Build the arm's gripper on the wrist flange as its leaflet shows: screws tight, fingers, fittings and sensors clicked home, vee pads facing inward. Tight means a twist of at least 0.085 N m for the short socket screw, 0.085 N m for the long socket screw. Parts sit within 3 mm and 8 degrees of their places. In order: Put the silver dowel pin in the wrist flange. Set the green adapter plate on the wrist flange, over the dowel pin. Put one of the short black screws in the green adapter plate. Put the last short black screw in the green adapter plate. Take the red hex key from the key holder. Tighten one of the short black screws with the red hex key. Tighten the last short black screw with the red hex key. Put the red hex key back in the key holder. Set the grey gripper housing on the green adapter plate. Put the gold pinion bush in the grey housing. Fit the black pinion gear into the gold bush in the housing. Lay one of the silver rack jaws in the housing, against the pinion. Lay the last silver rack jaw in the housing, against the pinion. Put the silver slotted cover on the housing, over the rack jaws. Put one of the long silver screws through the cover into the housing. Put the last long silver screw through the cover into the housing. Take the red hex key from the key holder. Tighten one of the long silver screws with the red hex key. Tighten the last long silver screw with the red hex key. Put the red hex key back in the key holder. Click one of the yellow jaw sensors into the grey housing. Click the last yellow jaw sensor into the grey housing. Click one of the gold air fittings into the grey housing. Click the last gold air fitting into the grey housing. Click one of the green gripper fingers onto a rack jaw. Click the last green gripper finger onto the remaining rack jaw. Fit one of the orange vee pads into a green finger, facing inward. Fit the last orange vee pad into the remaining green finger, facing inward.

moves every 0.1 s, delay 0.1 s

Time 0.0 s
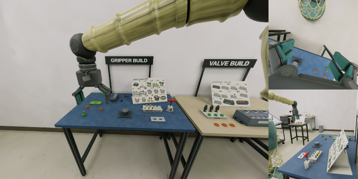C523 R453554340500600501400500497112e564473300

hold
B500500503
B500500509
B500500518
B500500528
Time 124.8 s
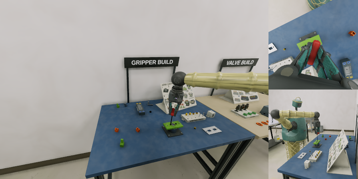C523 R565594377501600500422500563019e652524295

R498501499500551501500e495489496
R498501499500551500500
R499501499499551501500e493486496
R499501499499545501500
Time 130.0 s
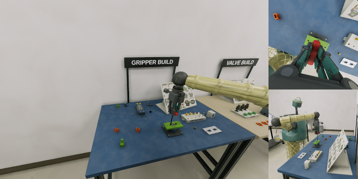C523 R566594377499600501598501518019e659548301

R499501499499548499500
R499501499499549499500
R498501499499550499500e498493499
R499501498499550500500
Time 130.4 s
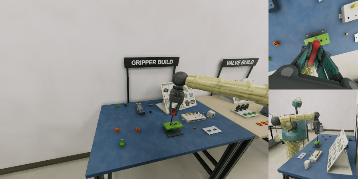C523 R566594377500600501589500454019e659545301

R499501499499550500500
R498501499499550500500e498493499
R498501499499550500500
R498501499499551500500e499493498
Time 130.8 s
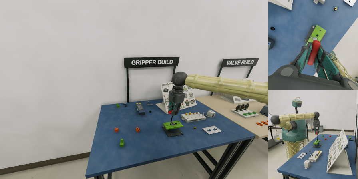C523 R566594377501600501523501403019e658541299

R498501499499551501500
R498501499499551501500e498493498
R498501499499551501500
R498501499499550501500e497492498
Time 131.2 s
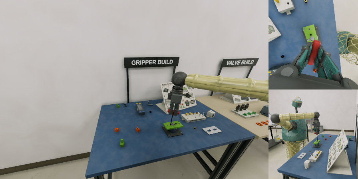C523 R566594377501600501448501415019e656537298

R498501499499550501500
R498501500499550501500e497492498
R498501500499550501500
R498501500499550500500e497491498
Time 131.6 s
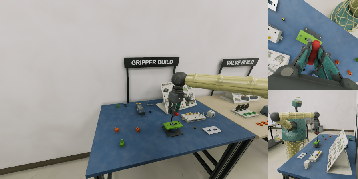C523 R566594377501600500406501466019e655534298

R498501499500550500500
R498501499500552501500e497490496
R500501499500553501500
R499501500499553501500e495489497
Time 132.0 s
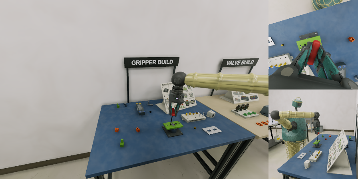C523 R566595377500600501414500551019e653527295

R499501500499552500500
R499501499499553500500e494487497
R499501499499553500500
R499501499499544500500e494488497
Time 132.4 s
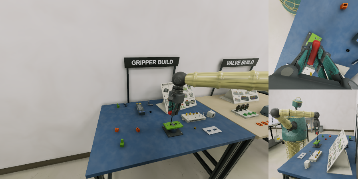C523 R566595377500600501477499597019e651521293

R499501499499532500500
R499501499499518500500
hold
hold
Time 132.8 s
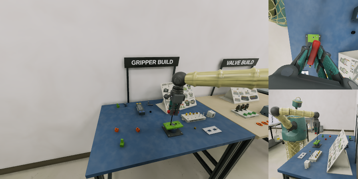C523 R566595377500600501507499600019e649518292

hold
R499500499498497501500
R499500499498494501500
R499500498499495500500
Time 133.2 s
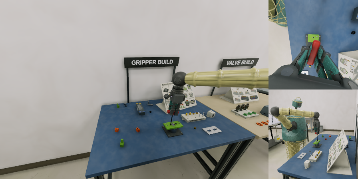C523 R566594377500600501504499600019e649518292

R498500499
R499500499
hold
R500498499
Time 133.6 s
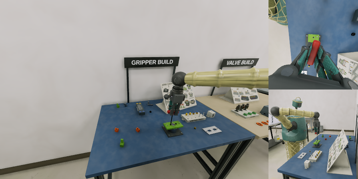C523 R566594377500600501502499600019e649518292

R503489501
R510478503499498500500e504501495
R528476510e510506491
R545483518500497500500e514511488
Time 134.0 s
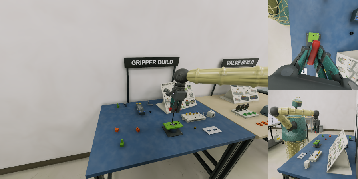C523 R569589378500600500501500600019e651519291

R553491522500496500500e514514490
R554496522500496499500e513516493
R554498522500497499500e512515494
R554500521500497499500e510513496
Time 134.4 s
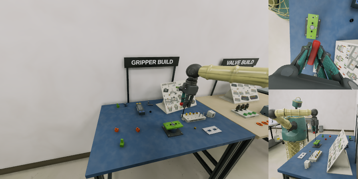C523 R592585387499600500496500600019e657525286

R556500521500496499500e509513497
R556501522501496499500e507512498
R556501522501497499500e505511501
R555500522501497499500e502508505
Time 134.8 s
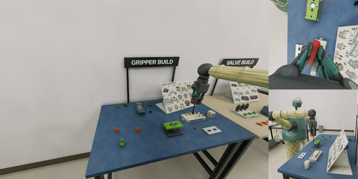C523 R620585398499600499491500600019e661532285

R554500522501496499500e500506506
R554500522501496499500e498505510
R555501522500497498500e497506512
R555501522500497498500e495506514
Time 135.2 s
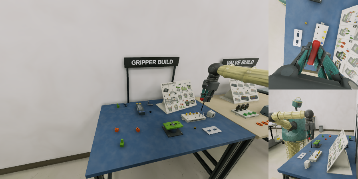C523 R642585407498600499486500599019e661534288

R555503522501496499500e493505517
R553505522501496499500e491506519
R549509521501497498500e491509522
R542514519501497498500
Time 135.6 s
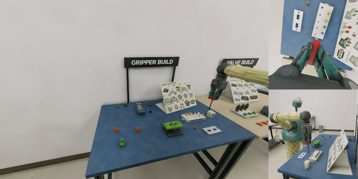C523 R666587416498600499482501598019e658537296

R529518512
R515518506
R504513502501499499500
R499506501
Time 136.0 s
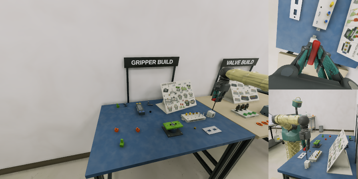C523 R677596421499600500479500598019e655542302

R498502500
hold
hold
hold
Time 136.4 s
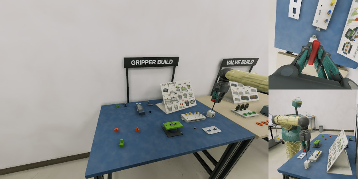C523 R676597421500600500479500598019e655542302

hold
hold
hold
R501500499
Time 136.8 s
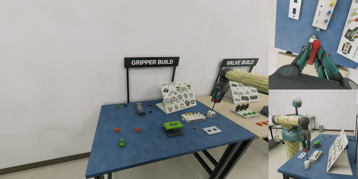C523 R677597421500600500479500598019e656542302

hold
hold
hold
hold
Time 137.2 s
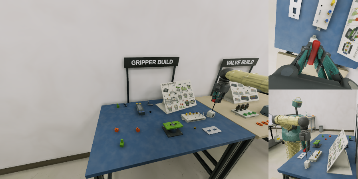C523 R677597421500600500479500598019e656542302

hold
R498498500
R498498500
R499498499
